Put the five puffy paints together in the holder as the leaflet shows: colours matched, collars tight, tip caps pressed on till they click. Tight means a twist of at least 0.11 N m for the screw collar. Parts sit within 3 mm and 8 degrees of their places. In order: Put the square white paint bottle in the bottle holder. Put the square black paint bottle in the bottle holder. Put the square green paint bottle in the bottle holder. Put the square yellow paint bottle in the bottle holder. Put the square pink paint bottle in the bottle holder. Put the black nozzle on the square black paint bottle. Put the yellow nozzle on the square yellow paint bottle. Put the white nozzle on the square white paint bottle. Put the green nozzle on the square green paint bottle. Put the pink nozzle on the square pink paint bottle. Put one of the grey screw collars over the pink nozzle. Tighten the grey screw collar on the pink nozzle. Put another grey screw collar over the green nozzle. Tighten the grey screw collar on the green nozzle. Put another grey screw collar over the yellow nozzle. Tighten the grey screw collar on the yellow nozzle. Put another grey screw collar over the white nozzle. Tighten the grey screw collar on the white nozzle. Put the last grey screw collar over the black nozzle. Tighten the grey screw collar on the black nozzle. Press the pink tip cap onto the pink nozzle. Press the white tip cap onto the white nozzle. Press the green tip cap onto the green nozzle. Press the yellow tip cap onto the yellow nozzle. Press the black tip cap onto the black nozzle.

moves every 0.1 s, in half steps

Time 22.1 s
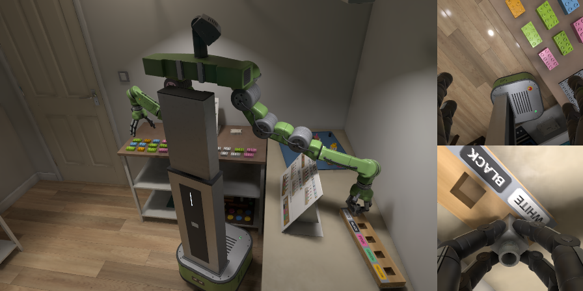C532 R649744482504600504427500569006t519488646i518511646m482511646r482488645e580662513 L361706637500600501574500567126t518574647i518426647m482426647r482574647e424667600

R498510500
R498510502
R498510500
R498508500i501477488m501478489r501522489
Ri501477488m501478489r501522489
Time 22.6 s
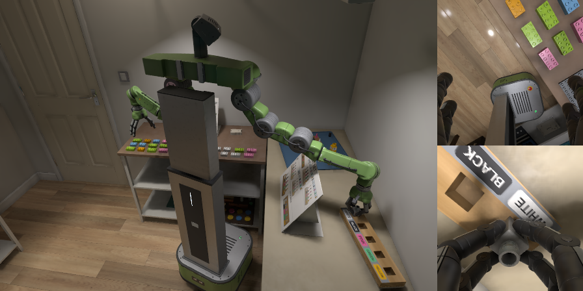C532 R649747482504600504427500569006t519488646i518511646m482511646r482488645e581662513 L361706637500600501574500567126t518574647i518426647m482426647r482574647e424667600

R498500502i501477488m501479489r501522489
Ri501478489m501479490r501522489
Ri501478489m501479490r501522489
Rt499512495i501483492m501484493r501517493
Rt500504499i500494498m500494498r500506498
R498498500t500499500i500501500m500501500r500499500
R498496500t500499500i500501500m500501500r500499500
Rt500498500i500501500m500502500r500499500
